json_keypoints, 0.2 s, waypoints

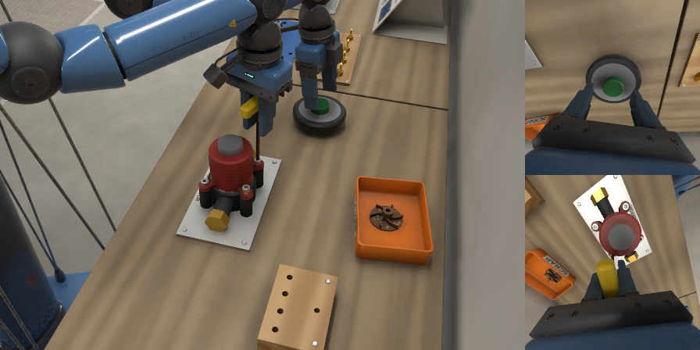R 441 181 153, 0 0 -100, -97 24 0, 22. L 489 411 72, 15 -3 -99, 22 98 0, 66. Base. Camera 692 -474 711, -25 67 -70, 93 36 2
{"right": {"points": [441.4, 181.2, 272.6, 461.0, 175.8, 152.5, 420.7, 185.6, 152.7]}, "left": {"points": [470.1, 415.4, 190.7, 498.0, 453.4, 72.3, 479.3, 369.4, 72.2]}, "base": [0.0, 0.0, 0.000]}

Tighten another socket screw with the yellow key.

{"right": {"points": [441.7, 181.4, 270.3, 448.8, 174.2, 150.3, 433.7, 187.3, 150.3]}, "left": {"points": [470.8, 415.8, 190.4, 498.4, 453.6, 71.8, 479.8, 369.7, 71.9]}, "base": [0.0, 0.1, 0.000]}
